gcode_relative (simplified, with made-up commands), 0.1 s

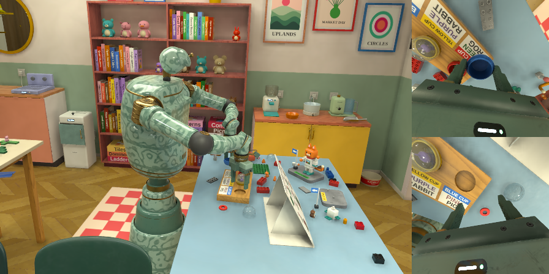R 460 -91 885, 0 1 -100, 81 -59 0, 77. L 353 162 885, 0 1 -100, -64 77 1, 59. Base. Camera 683 -1468 1590, -26 91 -33, 96 28 2

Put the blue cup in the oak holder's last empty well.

T1 G91 G1 X6.0 Y-24.7 Z-1.1
T2 G91 G1 X2.9 Y-27.4 Z0.4 A0.0 B0.0 C0.0 S55.2
